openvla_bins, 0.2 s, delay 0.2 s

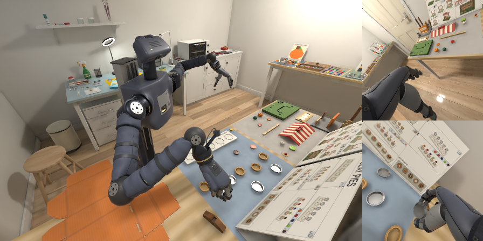R 131 253 553, 2 82 57, 68 41 -61, 41, tips 15 18 125, 24 75 125, 6 74 125, -10 41 63, -22 40 57. L 318 -266 1154, 3 82 57, -98 -9 17, 96, tips 15 12 123, 21 -106 124, 4 -106 125, -13 -107 122, -28 -104 102. Base. Camera 621, -3 -82 -57

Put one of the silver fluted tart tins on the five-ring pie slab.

141 108 156 128 115 118 70 128 128 128 128 128 128 128 128 128 128 128 128 128 128 128 128 128 128 128 128 128 255 128 128 128 128 128 128 128 128 128 128 128 128 128 128 128 128 128 128
